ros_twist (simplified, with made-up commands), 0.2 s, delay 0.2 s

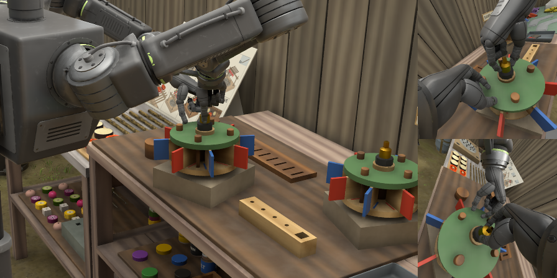R 457 -40 185, -2 -2 -100, 70 71 -3, 7, tips 11 26 103, 12 54 105, 6 37 55, -8 33 50, -18 33 45. L 475 20 158, -28 -32 -91, -74 67 -1, 12, tips 13 -23 105, 13 -57 106, 5 -37 62, -8 -34 55, -18 -33 50. Base. Camera -557 -1137 705, 64 68 -36, 74 -68 3

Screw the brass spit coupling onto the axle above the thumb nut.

right_twist: {linear: {x: -0.003, y: 0.003, z: -0.004}, angular: {x: -0.02, y: -0.03, z: -2.01}}
right_gripper: {position: 0.000}
right_thumb: {thumb_x: 0.000, thumb_y: 0.000, thumb_z: 0.000}
right_index: {index_x: 0.000, index_y: 0.000, index_z: 0.000}
right_middle: {middle_x: 0.000, middle_y: 0.000, middle_z: 0.000}
right_ring: {ring_x: -0.005, ring_y: 0.005, ring_z: -0.003}
right_little: {little_x: 0.000, little_y: 0.000, little_z: 0.000}
left_twist: {linear: {x: 0.000, y: 0.000, z: 0.000}, angular: {x: 0.00, y: 0.00, z: 0.00}}
left_gripper: {position: 0.014}
left_thumb: {thumb_x: 0.000, thumb_y: 0.000, thumb_z: 0.000}
left_index: {index_x: 0.000, index_y: 0.000, index_z: 0.000}
left_middle: {middle_x: 0.000, middle_y: 0.000, middle_z: 0.000}
left_ring: {ring_x: 0.000, ring_y: 0.000, ring_z: 0.000}
left_little: {little_x: 0.000, little_y: 0.000, little_z: 0.000}
cmd_vel: {linear: {x: 0.000, y: 0.000}, angular: {z: 0.00}}
